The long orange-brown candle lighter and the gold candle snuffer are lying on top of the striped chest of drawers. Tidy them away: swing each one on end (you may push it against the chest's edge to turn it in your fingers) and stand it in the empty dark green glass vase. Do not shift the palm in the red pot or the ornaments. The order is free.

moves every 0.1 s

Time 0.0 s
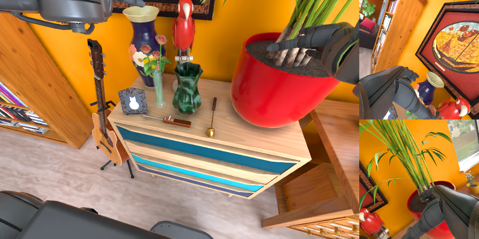C549 R557530328454538580585494552080t513490603i518589604m503590605r489590602l476588586e621520243 L471520355548533581587494451081t513510603i518411604m503411605r489410602l476412586e401503281

R500499499 L500499499
hold
Li501500500r500509501l500502501
Lm501500500r500536496l502520506
Li502500500m502500500r502554473l505545497
Lr502546457l506552474
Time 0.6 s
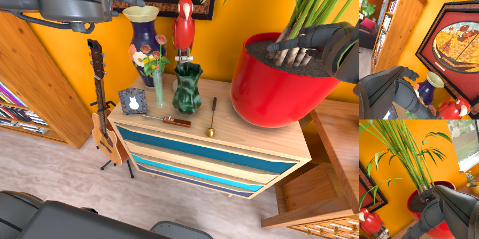C549 R557530328454538580585494552080t513490603i518589604m503590605r489590602l476588586e621520243 L471520355548533581587494451081t513510603i519411604m504411605r489432602l477423590e401503281

Lr502522461l504535460
Lr501504479
Ll500501486
Li500501500r500500495l500499495
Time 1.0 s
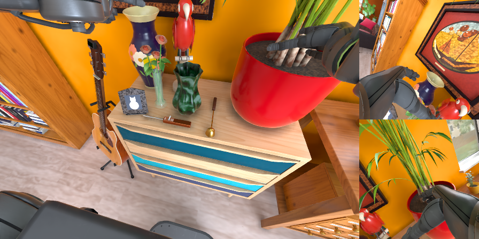C549 R557530328454538580585494552080t513490603i518589604m503590605r489590602l476588586e621520243 L471520355548533581587494451081t513511603i520411604m505411605r492467559l482468552e401503281

L499503498496502498500t500494501i500509501m500506500
L499508497491504496500t500489501i500514501m500512500
L499513496483507492500t500489501i500514501m500512500e486520505
L501516496477510488500t500487500i500512500m500512500e485524507
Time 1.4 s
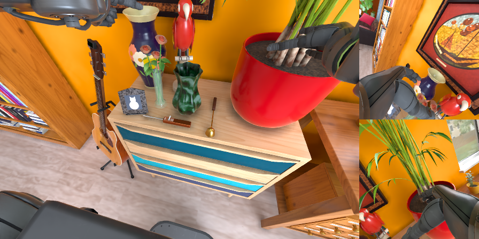C549 R557530328454538580585494552080t513490603i518589604m503590605r489590602l476588586e621520243 L471522354553539576585486449066t513501604i520424605m505421605r491467555l482467550e399506281

L503519497472511485500t500488500i500511500m500512500
R499500499 L506521498471512482500t500488500i500504500m500512500
L509522498471511481500t500494500i500505500m500505500
L511524498471510480500t500496500m500504500e494523513
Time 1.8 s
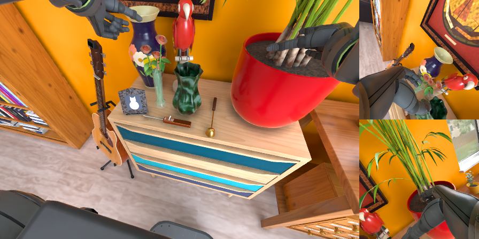C549 R557530328454538580585494552080t513490603i518589604m503590605r489590602l476588586e622520243 L473529353568548556574457448044t513489605i520433606m505433605r491467555l482467550e395514284

L512524498471509479500t500495499i500504499m500503499e496522514
L512526498472508478500t501480496i499510498m500511497r500499498l501500498e496522513
L513527498473506477500t500497500i500502500m500502500r500499500l501500500e497519511
L514528497473504476500t500503501i500498501m500498501r500500501e498519511
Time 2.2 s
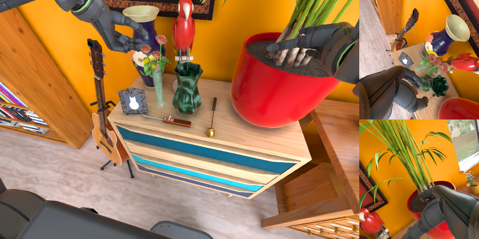C549 R557530328454538580585494552080t513490603i518589604m503590605r489590602l476588586e621520243 L478539352586542529551421465023t513476603i519441604m505440604r492466554l482467549e394521288

L515528497473503476500l500500501e498520511
L515529497473501476500e499520511
L516530497473499476500e499520510
L517530497473497475500t500501500e499520509
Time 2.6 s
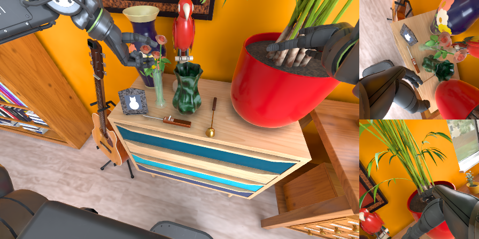C549 R557530328454538580585494552080t513490603i518589604m503590605r489590602l476588586e621520243 L484548351596523517524403493037t513485605i520436606m505435605r492466556l482467550e393528291

L518530496473496475500
L518531496473494476500
L518531496473492477500
L519531495473490478500
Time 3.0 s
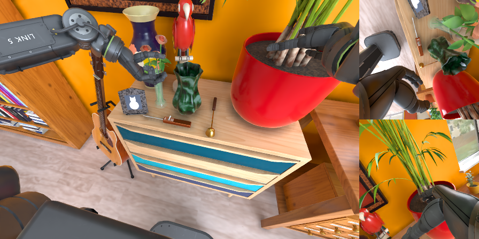C549 R557530328454538580585494552080t513490603i518589604m503590605r489590602l476588586e621520243 L490557350598503519499402522038t513486605i520436606m505435605r492466556l482467550e393535294

L520530494473488479500
L521531494473487480500
L521530494473485482500
L522530493472484483500
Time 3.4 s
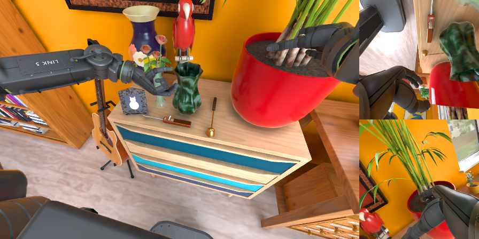C549 R557530328454538580585494552080t513490603i518589604m503590605r489590602l476588586e621520243 L497568350592486537467421551038t513486605i520436606m505435605r492466556l482467550e393542297

L522529493472483485500
L523529493472482486500
L523528494471481489500
L523528493471481490500
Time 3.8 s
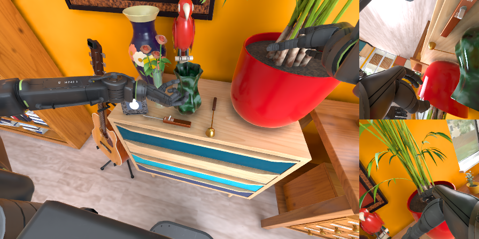C549 R557530328454538580585494552080t513490603i518589604m503590605r489590602l476588586e621520243 L504578349578488561442449564038t513486605i520436606m505435605r492466556l482467550e395550300

L523526493471481492500
L524526494470480494500
L524525495470480496500
L525524495470480498500e520528514
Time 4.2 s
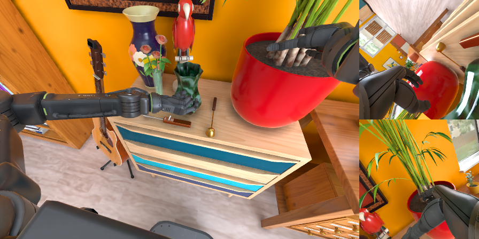C549 R557530328454538580585494552080t513490603i518589604m503590605r489590602l476588586e621520243 L512587349561507579424477561038t513486605i520436606m505435605r492466556l482467550e400560304

L524524496470481500500
L524523496469481501500
L524523497468482503500
L525522498468483504500
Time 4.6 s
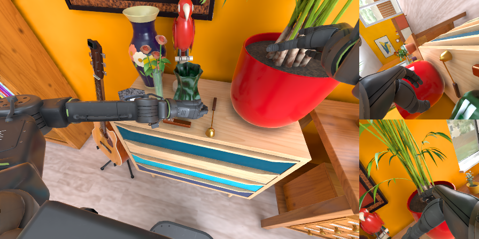C549 R557530328454538580585494552080t513490603i518589604m503590605r489590602l476588586e621520243 L519597349542538582412496547038t513486605i520436606m505435605r492466556l482467550e409567310

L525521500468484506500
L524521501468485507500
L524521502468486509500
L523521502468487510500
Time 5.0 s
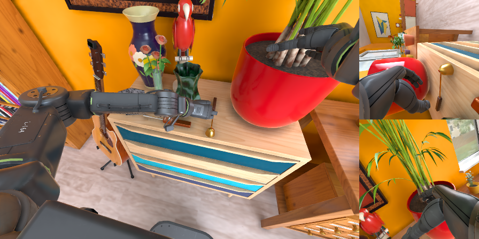C549 R557530328454538580585494552080t513490603i518589604m503590605r489590602l476588586e621520243 L527606349523570567404503529038t513486605i520436606m505435605r492466556l482467550e422566317

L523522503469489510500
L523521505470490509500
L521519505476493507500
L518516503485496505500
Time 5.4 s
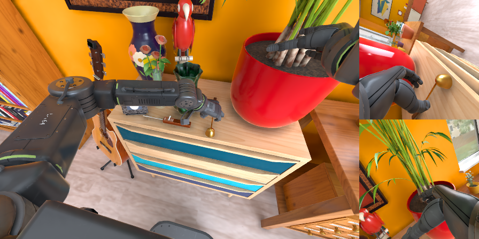C549 R557530328454538580585494552080t513490603i518589604m503590605r489590602l476588586e621520243 L534615350507591540401500516038t513486605i520436606m505435605r492466556l482467550e437563322

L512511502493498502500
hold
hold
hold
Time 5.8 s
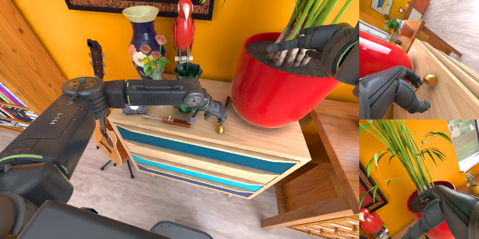C549 R557530328454538580585494552080t513490603i518589604m503590605r489590602l476588586e621520243 L538618350504594534401499515038t513486605i520436606m505435605r492466556l482467550e442564323

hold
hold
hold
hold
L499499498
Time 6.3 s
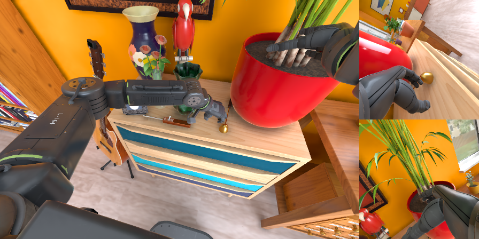C549 R557530328454538580585494552080t513490603i518589604m503590605r489590602l476588586e621520243 L538618351504594534401499515038t513486605i520436606m505435605r492466556l482467550e442564323

hold
hold
hold
L500489495501501500500
L503480492501503499500
